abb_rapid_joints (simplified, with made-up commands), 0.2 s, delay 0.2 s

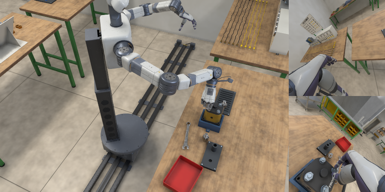R joints 91 57 -102 81 68 -107 138, 535 -497 180, 0 -1 -100, -44 -90 0, 5, tips 15 32 125, 16 61 126, 6 44 74, -10 40 66, -21 39 59. L joints 69 45 -52 108 52 -93 49, 591 205 298, 0 0 -100, -100 0 0, 96, tips 15 12 123, 21 -106 124, 4 -106 125, -13 -107 122, -28 -104 102. Torso joints 816. Base. Camera 10 -1438 1372, 9 68 -73, 99 -17 -3
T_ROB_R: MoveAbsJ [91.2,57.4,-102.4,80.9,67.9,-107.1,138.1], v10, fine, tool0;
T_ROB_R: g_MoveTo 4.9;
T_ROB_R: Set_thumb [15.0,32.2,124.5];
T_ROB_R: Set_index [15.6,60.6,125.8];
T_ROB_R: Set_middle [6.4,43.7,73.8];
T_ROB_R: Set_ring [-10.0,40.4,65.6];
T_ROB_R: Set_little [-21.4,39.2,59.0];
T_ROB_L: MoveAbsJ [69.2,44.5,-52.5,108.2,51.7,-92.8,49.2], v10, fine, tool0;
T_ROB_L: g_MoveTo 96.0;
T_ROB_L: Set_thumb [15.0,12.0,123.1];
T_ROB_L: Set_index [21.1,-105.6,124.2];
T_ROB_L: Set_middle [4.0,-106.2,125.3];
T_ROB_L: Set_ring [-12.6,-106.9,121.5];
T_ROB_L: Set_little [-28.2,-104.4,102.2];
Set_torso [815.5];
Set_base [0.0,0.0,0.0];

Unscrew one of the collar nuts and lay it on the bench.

T_ROB_R: MoveAbsJ [93.1,64.6,-104.9,93.2,58.1,-95.8,119.0], v300, fine, tool0;
T_ROB_R: g_MoveTo 0.0;
T_ROB_R: Set_thumb [16.1,47.0,120.1];
T_ROB_R: Set_index [17.7,45.0,120.5];
T_ROB_R: Set_middle [6.4,43.8,69.6];
T_ROB_R: Set_ring [-10.0,40.4,61.3];
T_ROB_R: Set_little [-20.6,39.7,55.0];
T_ROB_L: MoveAbsJ [68.9,44.6,-52.6,108.2,51.5,-92.5,49.3], v10, fine, tool0;
Set_torso [818.0];
